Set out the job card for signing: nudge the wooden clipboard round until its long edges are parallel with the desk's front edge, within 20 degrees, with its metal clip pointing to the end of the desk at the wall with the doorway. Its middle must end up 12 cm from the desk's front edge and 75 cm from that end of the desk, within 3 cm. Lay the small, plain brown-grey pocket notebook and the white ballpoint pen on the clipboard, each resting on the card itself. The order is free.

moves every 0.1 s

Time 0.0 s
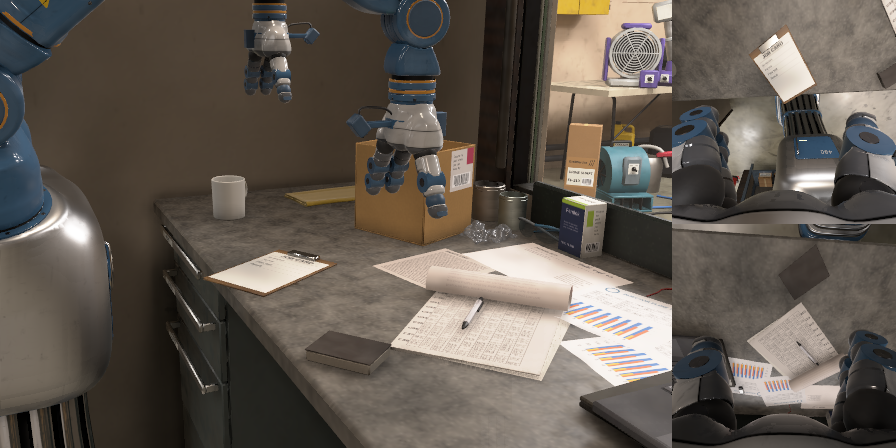C516 R522557482500600500459500591115t500428616i515570617m485570617e454468465 L469532578500600500541500409115t500572616i515429617m485429617e395455573

hold
Lt500501499i500499499m500499499
Lt500507496i500493496m500493496
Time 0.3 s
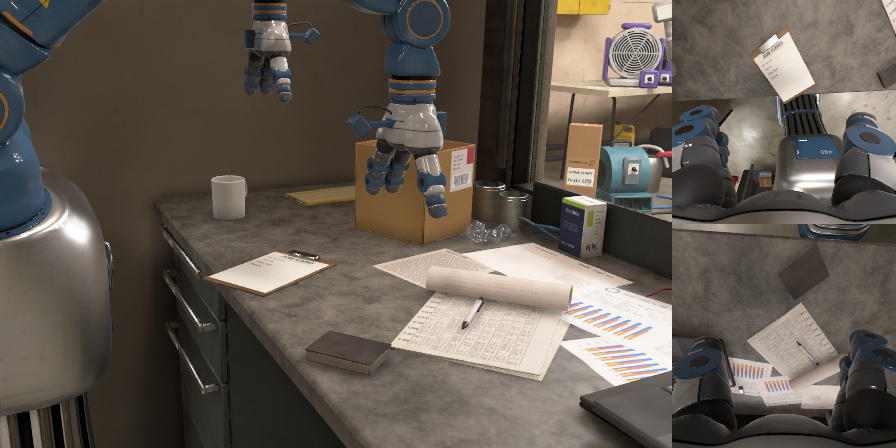C516 R522557482500600500459500591115t500428616i515570617m485570617e454468465 L469532578500600500541500409115t500572615i515429617m485429617e395455573

Lt500514490i500485491m500485491
Lt500517486i500482487m500482487
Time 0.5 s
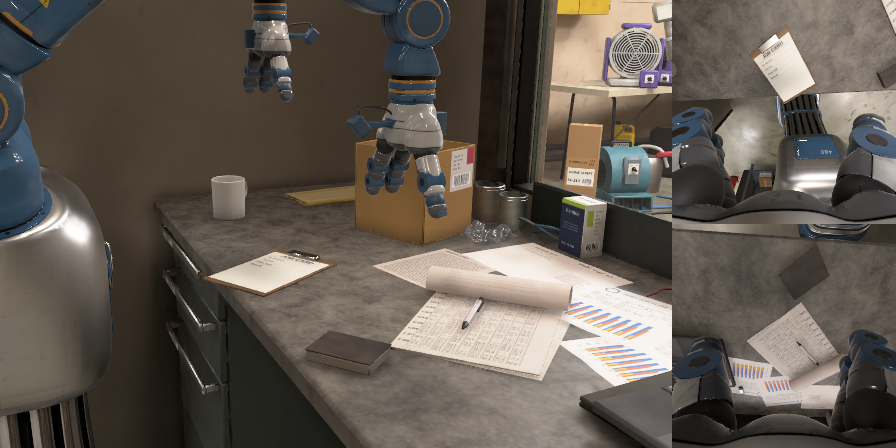C516 R522557482500600500459500591115t500428616i515570617m485570617e454468465 L469532578500600500541500409115t500580611i515421613m485421613e395455573

Lt500515487i500485488m500485488
hold
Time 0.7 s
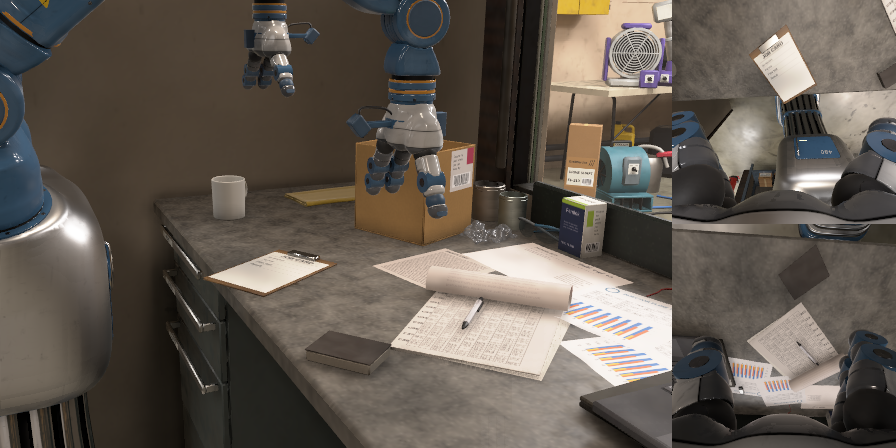C516 R522557482500600500459500591115t500428616i515570617m485570617e454468465 L469532578500600500541500409115t500589603i515414607m485414607e395455573

hold
Lt500502498
hold
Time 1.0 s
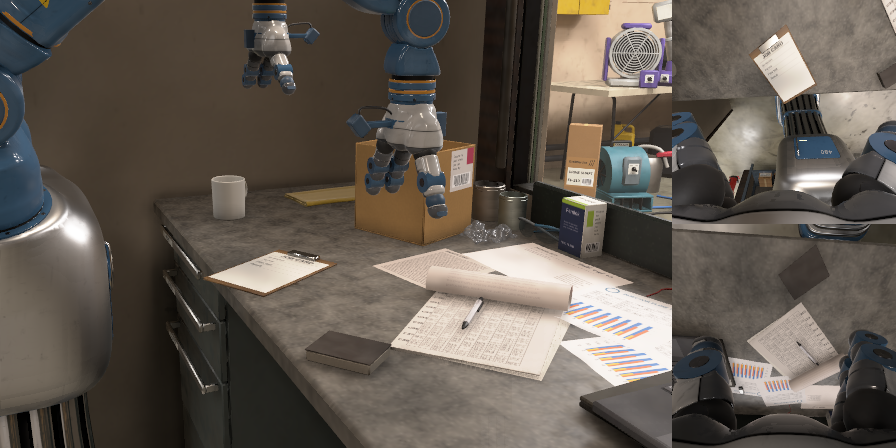C516 R522557482500600500459500591115t500428616i515570617m485570617e454468465 L469532578500600500541500409115t500592600i515412606m485412606e395455573

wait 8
R500500500500501500500 L500501500500501500500
R502503503501506499500t500505500i500494500m500494500 L500506500500507500500
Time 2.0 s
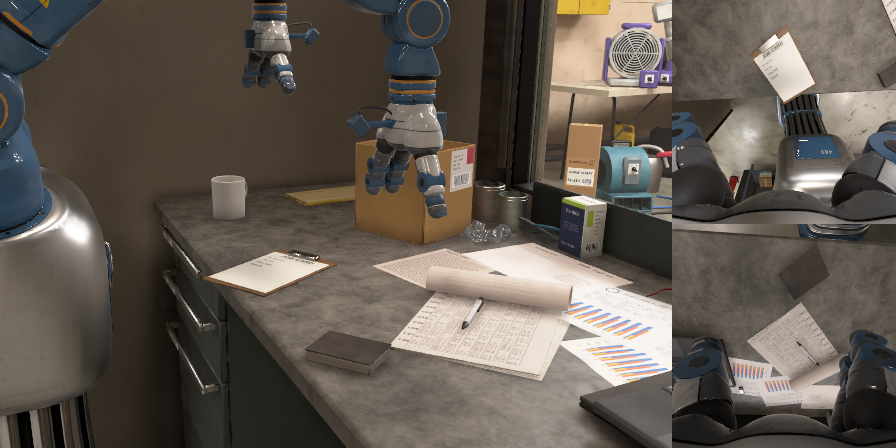C516 R522557482500600500460500591115t500428616i515570617m485570617e454468465 L469532578500600500540500409115t500592600i515412606m485412606e395455573

R505506507502511498500t500511500i500488500m500488500 L500511500500513500500
R508510510502516498500t500511500 L500517500500520500500
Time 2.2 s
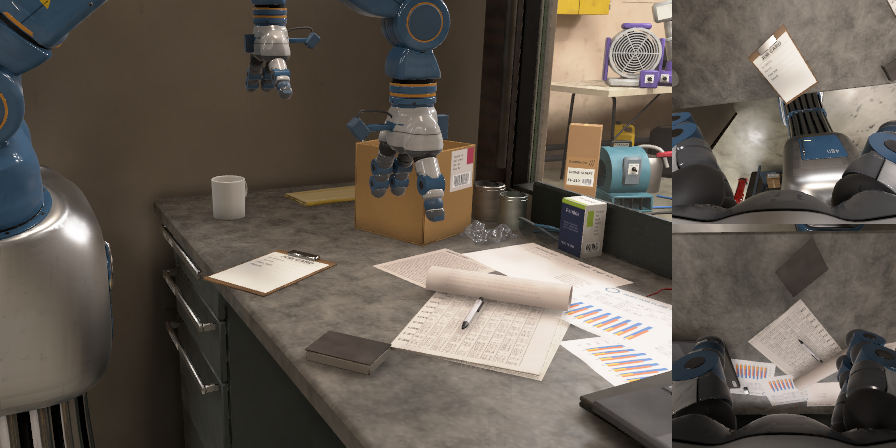C516 R523559484502600502470499595105t500435617i515563618m485563618e456469467 L469535578500600500528500404115t500592600i515412606m485412606e396457574

R510512512503521497500t500510499i500490499m500490499 L500522500500525500500
R511515514505525496500t500510499i500490499m500490499 L500527501500529500500
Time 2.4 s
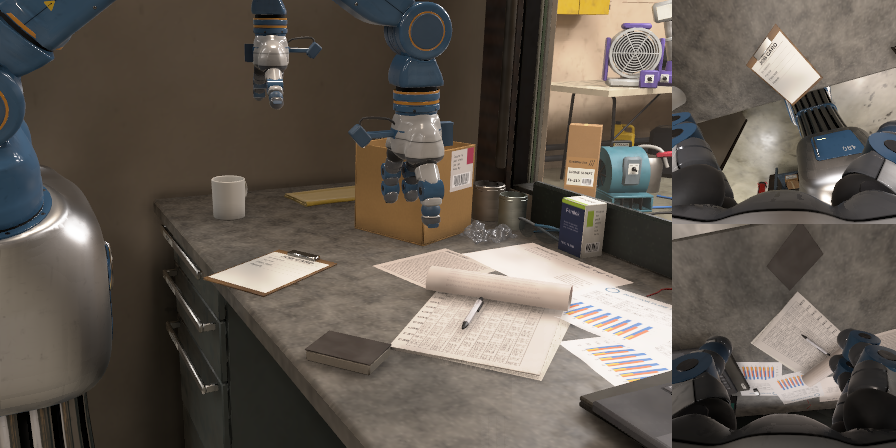C516 R525561486504600503482498598097t500439616i515558618m485558618e456470468 L469539578500600500513500401115t500592600i515412606m485412606e397457575

R512516516505528496500t500511500i500489500m500489500 L500529500500532499500
R513517517506529497500t500511499i500488498m500488498 L500529500500534499500
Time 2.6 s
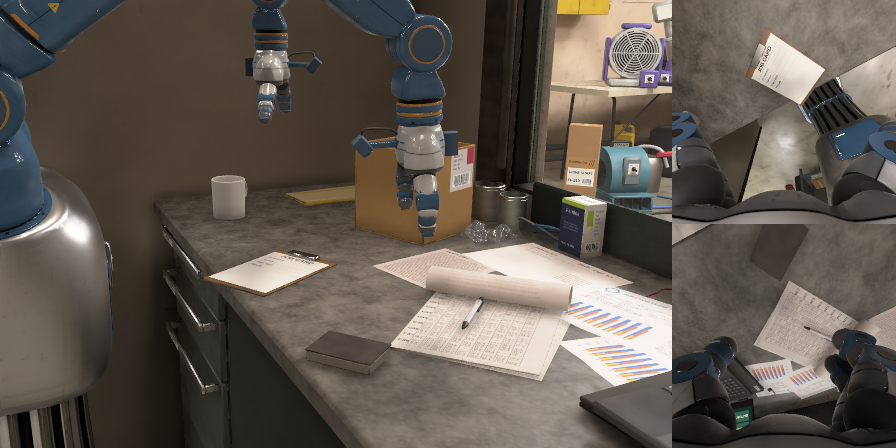C516 R528564489507600506503494600085t500445616i515553617m485553617e458473471 L469546578500600500489500401115t500592600i515412606m485412606e398460577

R514517517507529497500t500512497i500488496m500488496 L500530501500534500500
R514517517507529498500t500512495i500488494m500488494 L500530501500534500500
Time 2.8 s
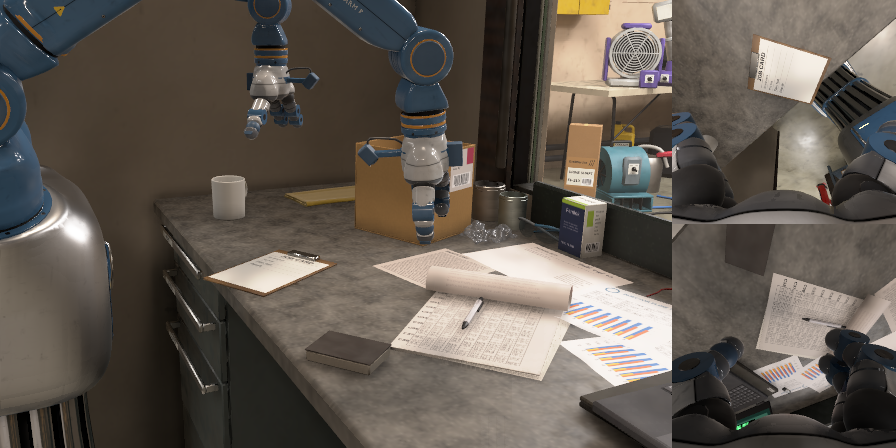C516 R531568493511599509525489596072t500451615i515546616m485546616e460476474 L469553579500600500463500407115t500592600i515412606m485412606e400462579

R513517517508529498500t500513492i500487493m500487493 L501530500500534499500
R513517517509529498500t500512494i500488495m500488495 L501529500500533499500
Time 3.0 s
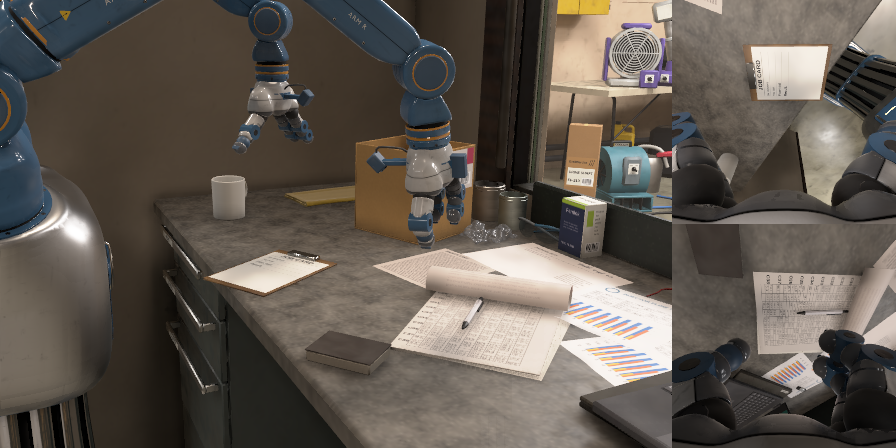C516 R534572497514598512546483587057t500459612i515539612m485539612e461479476 L469559579501600500440500420115t500592600i515412606m485412606e403465581

R513517517509529499500t500511496i500488497m500488497 L500529500500533500500
R513517517509529500500t500511498i500489499m500489499 L500529500500534500500e509519514
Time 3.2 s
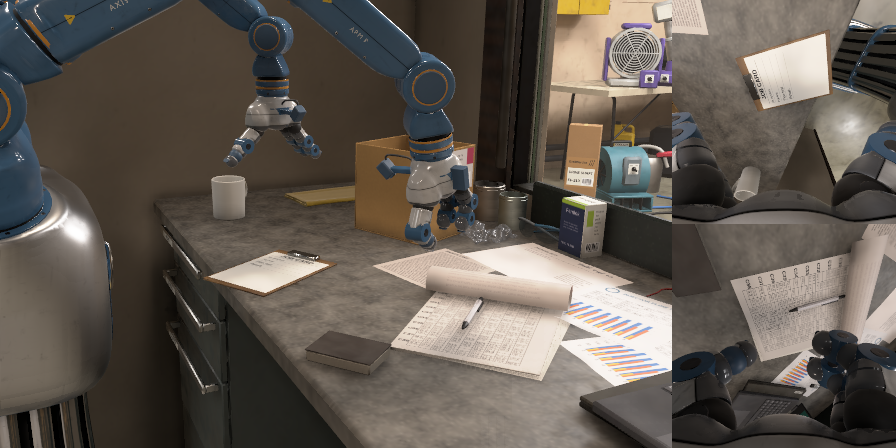C516 R537576501518597515564477574045t500465609i515532610m485532610e463482479 L469566579500600500422500437115t500592600i515412606m485412606e405469583

R513518517510529500500t500511499i500489499m500489499 L500530500500534499500
R513517518511528500500t500506500i500495500m500495500 L500530501500533499500
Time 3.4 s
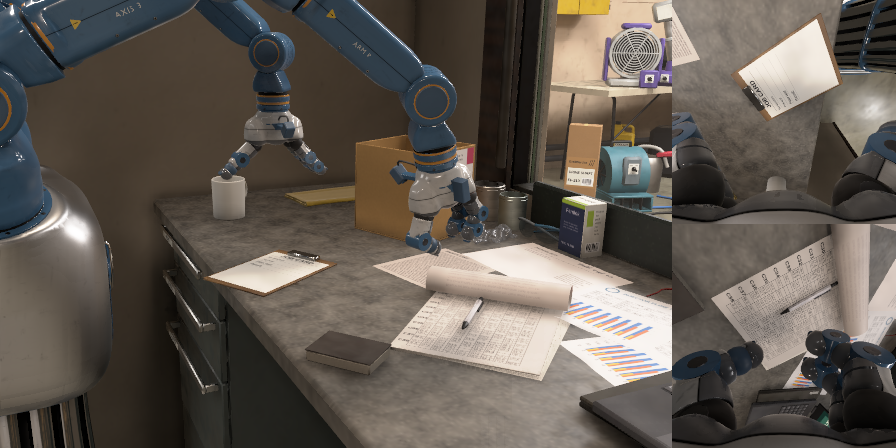C516 R540580505521596518578473556033t500471608i515527610m485527610e464486482 L470573579501600500408501460115t500592600i515412606m485412606e406473586

R514517517511528500500t500505500i500495500m500495500 L500530500500533500500
R514518516511528501500t500501499i500499499m500499499 L500530500500534500500
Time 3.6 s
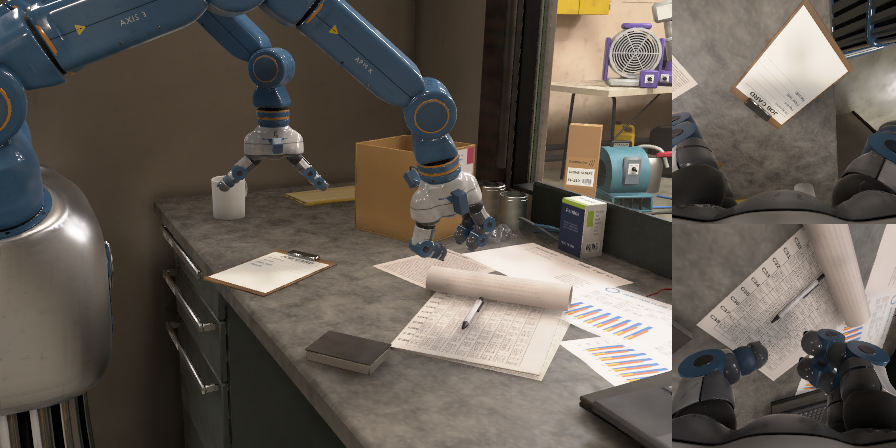C516 R543584509525595521588469535027t500474608i515524609m485524609e466491484 L470579579501600499401501484115t500592600i515412606m485412606e409478588

R513519517512528501500t500504497i500496498m500496498 L500530501500534499500
R513520517513527501500t500501500i500499500m500499500 L501531501500533499500
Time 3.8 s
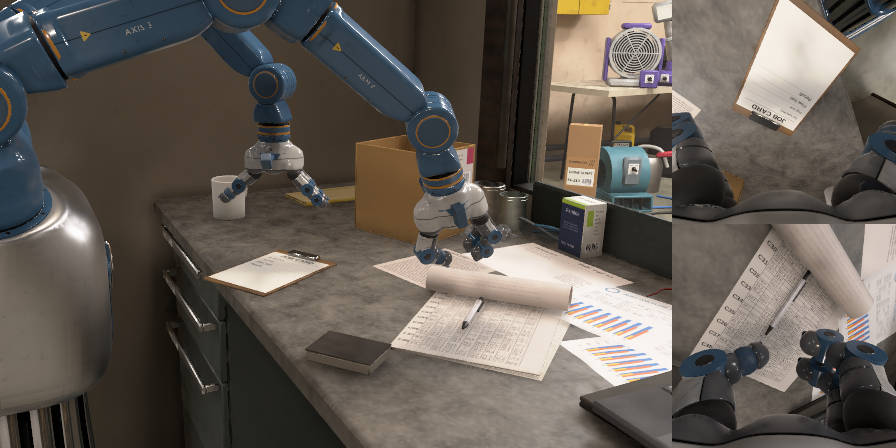C516 R547589513529593524595468507024t500476607i515522608m485522608e468498487 L470588579501600499401501517115t500592600i515412606m485412606e412485592

R512521516512525502500t500503499i500497499m500497499 L500533500500532499500
R511523514511522502500t500505498i500496498m500496498 L500535500500529499500
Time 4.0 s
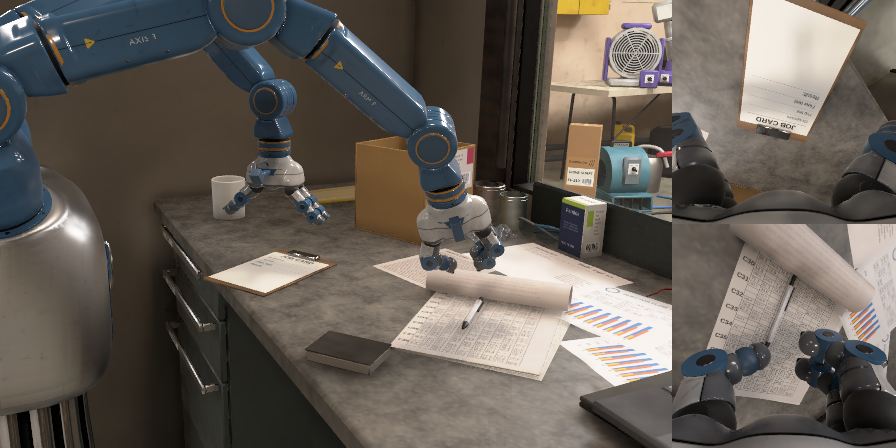C516 R549593516531591526595470491023t500477607i515522609m485522609e468501488 L470593579501600499406501534115t500592600i515412606m485412606e413488592

R509524511510519502500t500500501i500500501m500500501 L500534500501525500500
R505523507507512501500t500500501i500500501m500500501 L500530500501516500500
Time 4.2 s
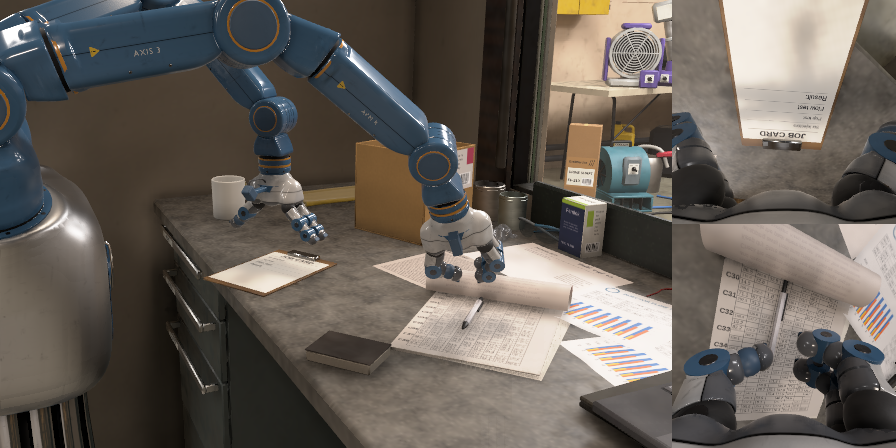C516 R551599519534590528593473475018t500479606i515520608m485520608e469507489 L470601579501600499415501552115t500592600i515412606m485412606e415494593

R503520503503505500500t500498502i500502502m500502502 L500524500500508499500
R501512501501502500500 L499514500
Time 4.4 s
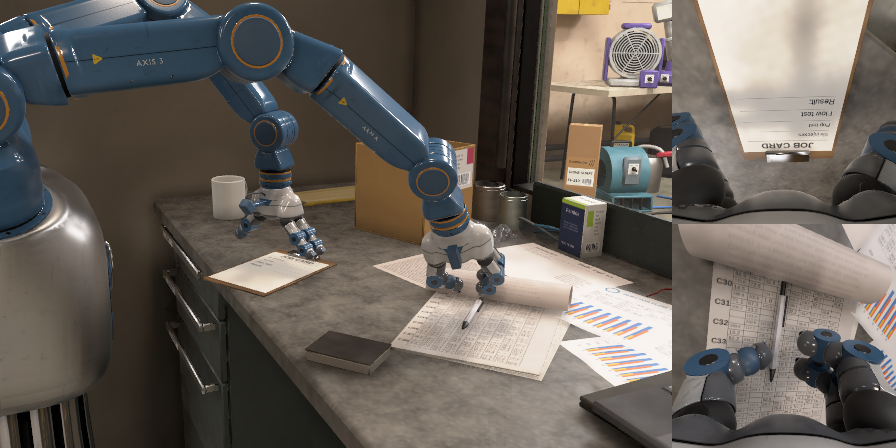C516 R552603519535589529592474470020t500478607i515521609m485521609e470512489 L470607579501600499419502558115t500592600i515412606m485412606e417498594

hold
L499499500500500500500
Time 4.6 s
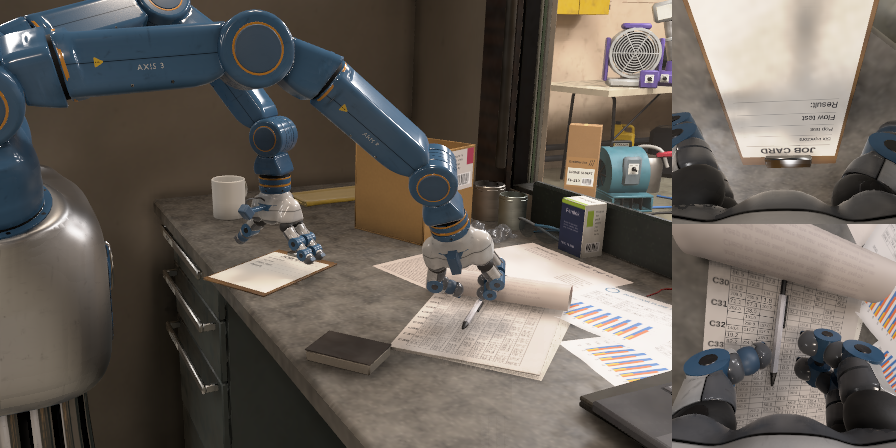C516 R552604520535589529592474469021t500477608i515521610m485521610e470513489 L470608579502600499419502558115t500592600i515412606m485412606e417499594

hold
hold
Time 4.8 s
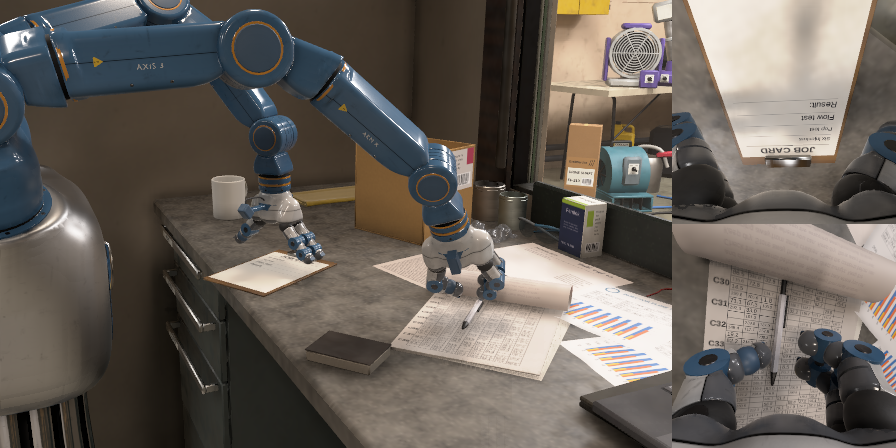C516 R552604520535589529592474469022t500477608i515521610m485521610e470513489 L470608579501600499419502558115t500592600i515412606m485412606e417499594

L500506500e501507502
L501513500
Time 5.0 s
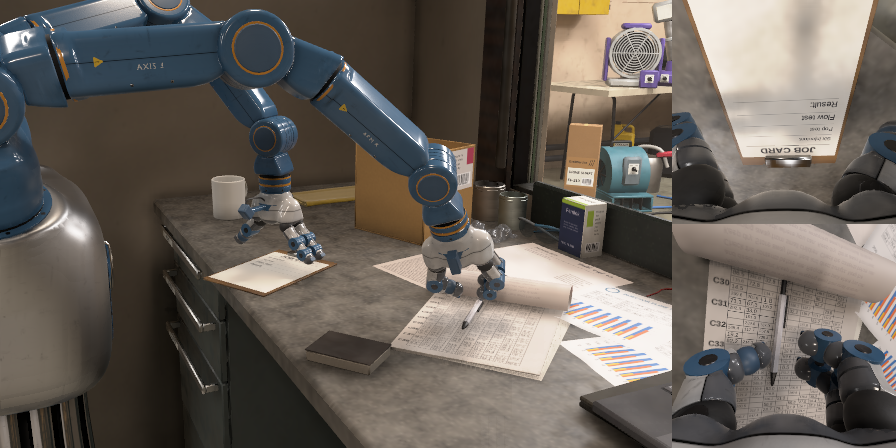C516 R552604520535589529592474469022t500477608i515521610m485521610e470513489 L470609579501600499419502558115t500592600i515412606m485412606e417500594

L501516500
L501515501
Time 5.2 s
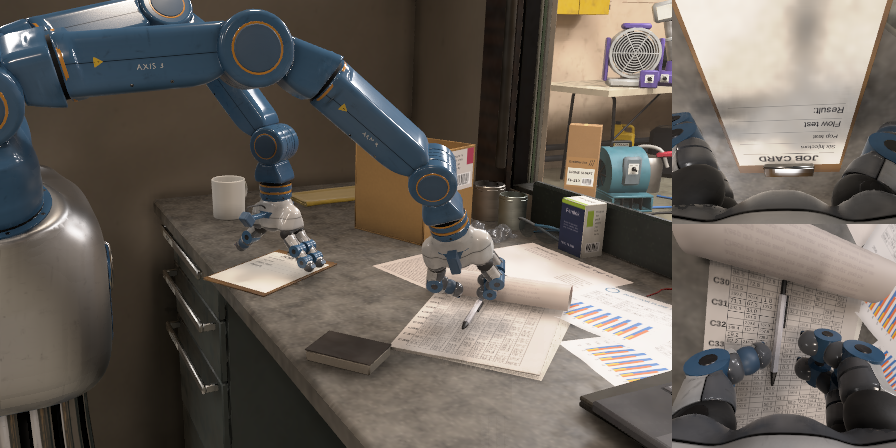C516 R552604520535589529592474470022t500477608i515521610m485521610e470513489 L471613579501600499419502558115t500592600i515412606m485412606e418503594

L500512501501500500500
L500508501
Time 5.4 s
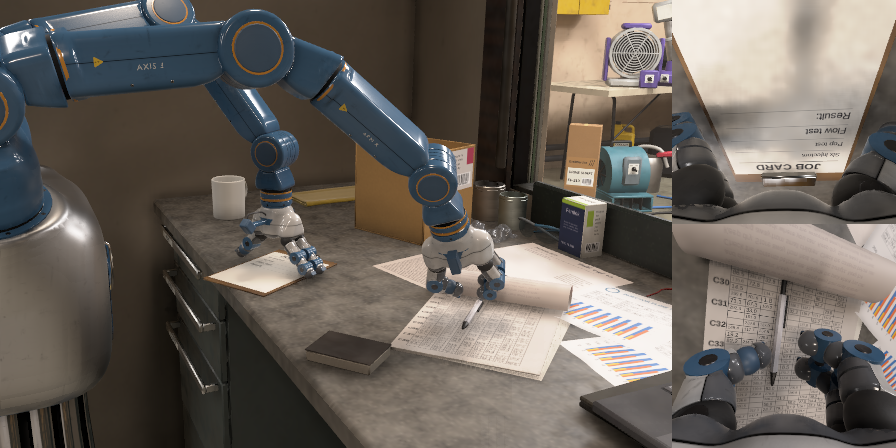C516 R552604520535589529592474470022t500477608i515521610m485521610e470512489 L471616580501600499419501558115t500592600i515412606m485412606e419505594

L500504499
hold
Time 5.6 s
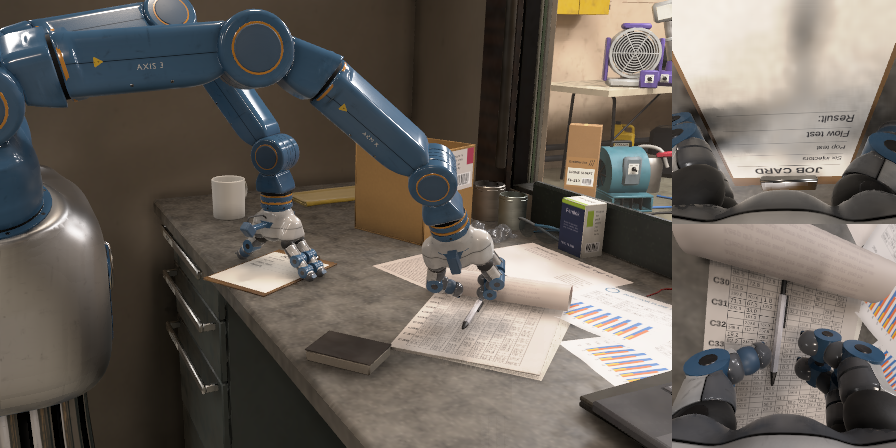C516 R552604520535589529592474470022t500477608i515521610m485521610e470512489 L471617580501600499419501558115t500592600i515412606m485412606e419506593

hold
hold
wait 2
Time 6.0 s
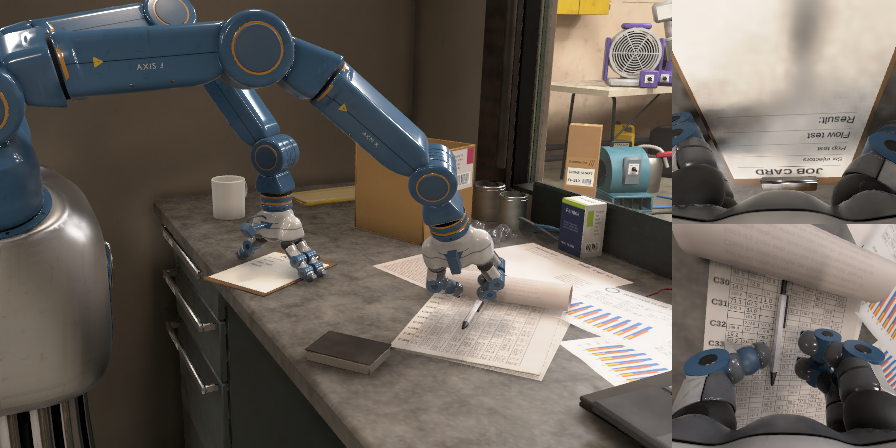C516 R552604520535589529592474470022t500477608i515521610m485521610e470513489 L471617580501600499419501558115t500592600i515412606m485412606e419506593

L500500500500496500500
L500501500500491500500
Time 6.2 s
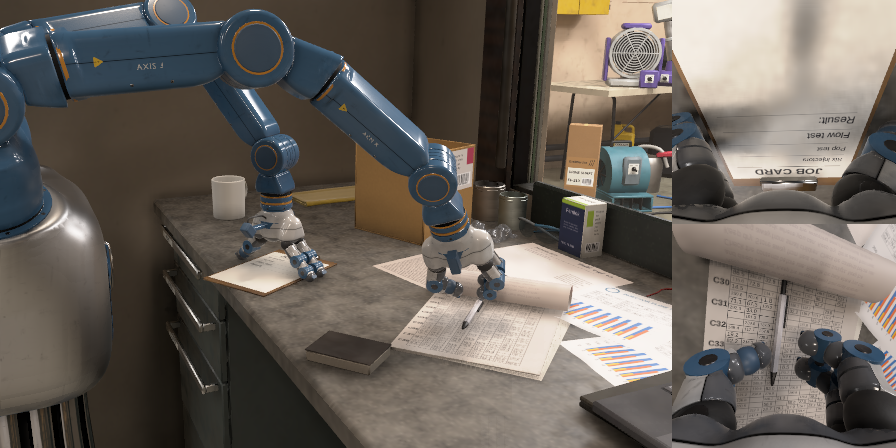C516 R552604520535589529592474470022t500477608i515521610m485521610e470513489 L471617580501600499417501556115t500592600i515412606m485412606e419506593

L500501500500486500500
L500501500500484500500m500496495
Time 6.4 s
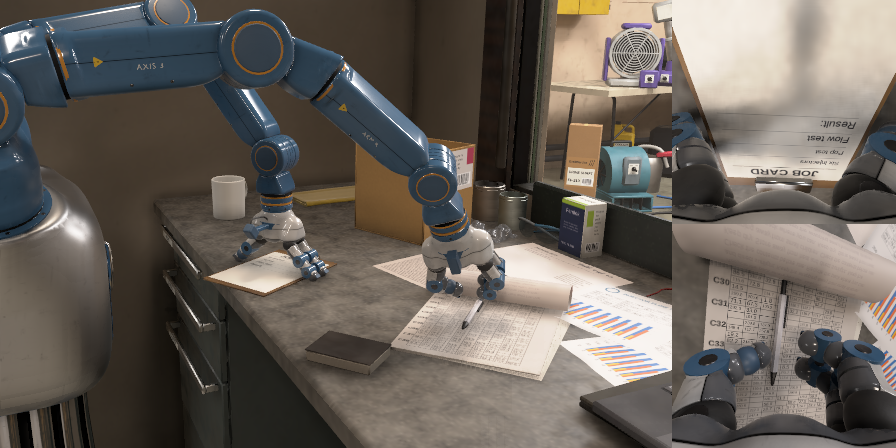C516 R552604520535589529592474470022t500477608i515521610m485521610e470513489 L471617580501600499412502548115t500592600i515412605m485412605e420505593

L501501500500483500500i500496496
L501500500500482500500i500496495m500495494
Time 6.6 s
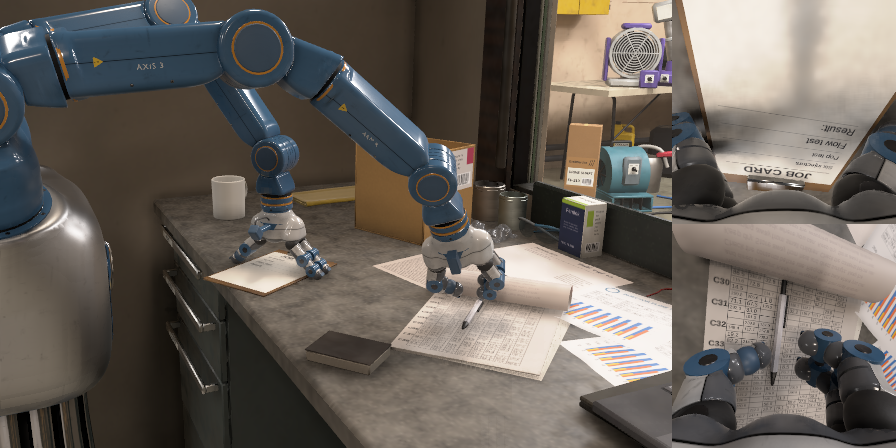C516 R552604520535589529592474470022t500477608i515521610m485521610e470513489 L471617580502600499407502536115t500592600i515411605m485411605e420505592

L501500500500481500500i500496495
L501501500500481500500i500498498m500497497
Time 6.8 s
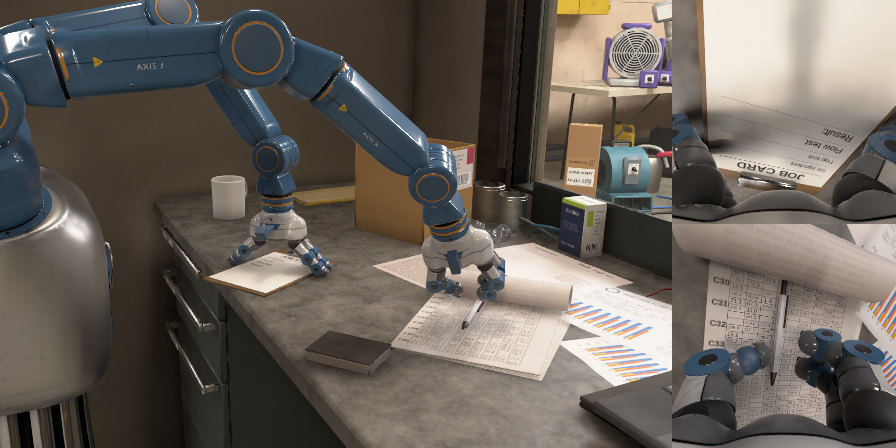C516 R552604520535589529592474470022t500477608i515521610m485521610e470513489 L471617580502600500402502519115t500592599i515409603m485409603e422504590

L500501500500482500500i500499499
L500501500500482500500t500499501
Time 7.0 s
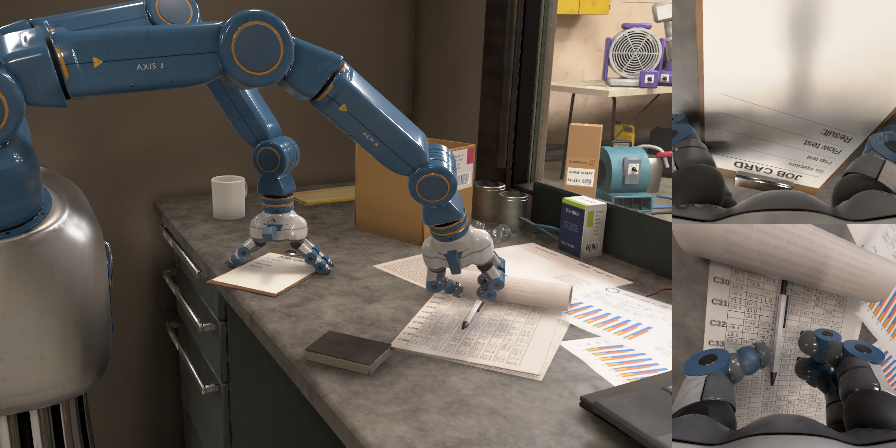C516 R552604520535589529592474470022t500477608i515521610m485521610e470513489 L472618580502600500400502508115t500592599i515409603m485408602e422504589

L501501501500481500500m500500499
L501501500500481500500m499501500
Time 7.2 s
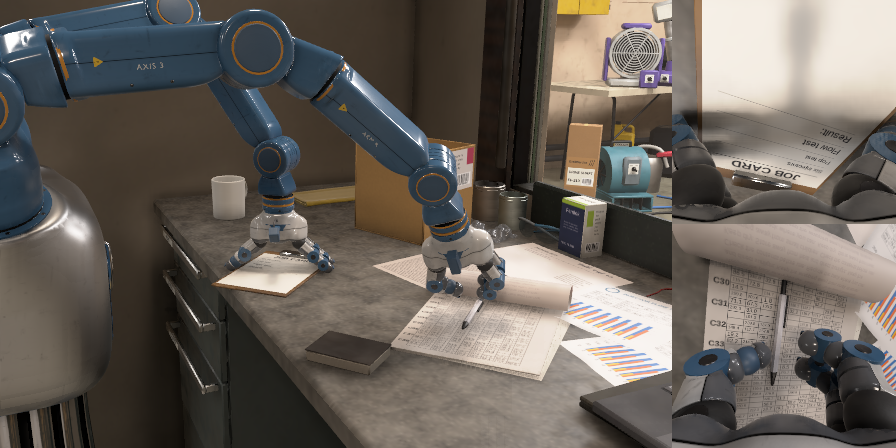C516 R552604520535589529592474470022t500477608i515521610m485521610e470512489 L472618580501600500400501494115t500592600i515409602m485407601e423504588

L500501500500482500500m499502501
L500501500500482500500
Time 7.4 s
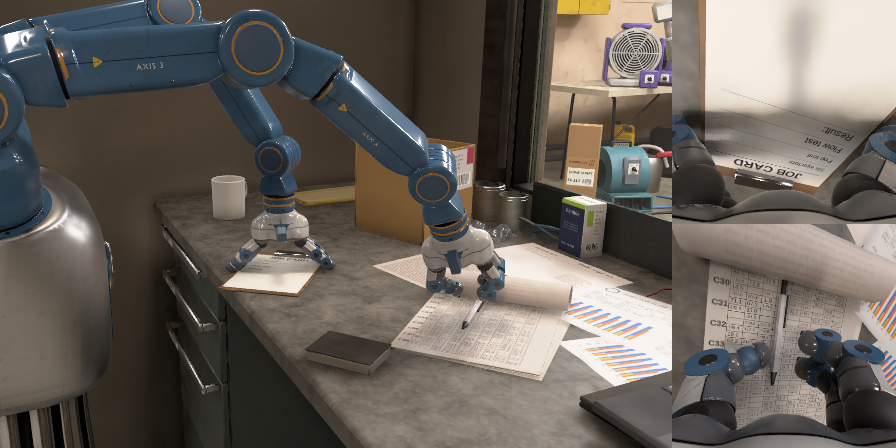C516 R552604520535589529592474470022t500477608i515521610m485521610e470513489 L472617580502600500403502477115t500592600i515409602m485410604e424503586

L499502501500481500500
L499502501500481500500
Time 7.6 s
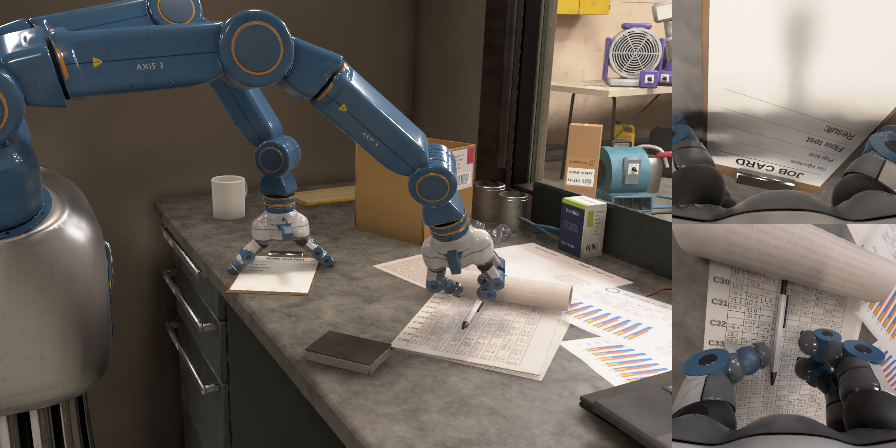C516 R552604520535589529592474470022t500477608i515521610m485521610e470513489 L472617580502600501407502463115t500592600i515409602m485411604e424502585

L499502501499481500500m499497497
L500502500499481500500
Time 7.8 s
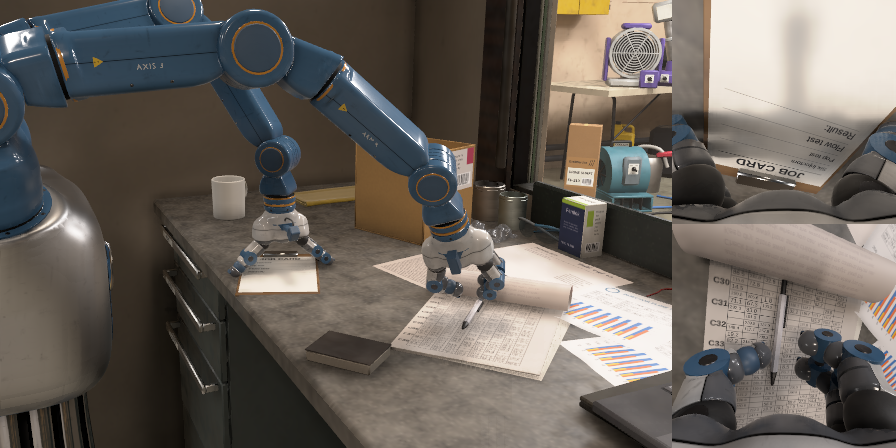C516 R552604520535589529592474470022t500477608i515521610m485521610e470513489 L472617580502600501411502454115t500592600i515409602m485411604e424502585

L500501500500482500500m500496496
L500501500500482500500
